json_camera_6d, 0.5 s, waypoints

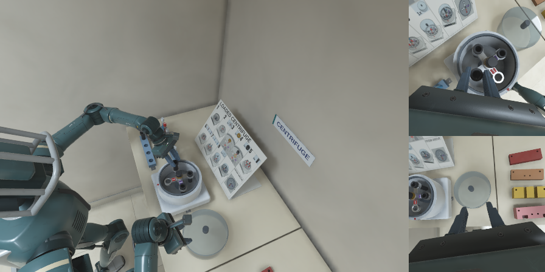R -67 327 778, 40 39 83, 52 65 -56, 43. L -133 115 1057, 42 75 51, -45 66 -61, 28. Base. Camera 1050, 3 -67 -75
{"right": {"position": [-0.067, 0.327, 0.778], "rotation": [0.758, -0.650, -0.055, 0.517, 0.651, -0.555], "gripper": 0.043}, "left": {"position": [-0.133, 0.115, 1.057], "rotation": [0.790, -0.023, -0.612, -0.450, 0.656, -0.606], "gripper": 0.028}, "base": [0.000, 0.000, 0.000]}

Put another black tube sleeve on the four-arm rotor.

{"right": {"position": [-0.067, 0.327, 0.778], "rotation": [0.758, -0.650, -0.055, 0.517, 0.651, -0.555], "gripper": 0.043}, "left": {"position": [-0.135, 0.142, 1.086], "rotation": [0.790, -0.023, -0.612, -0.451, 0.655, -0.606], "gripper": 0.000}, "base": [0.001, 0.000, 0.000]}
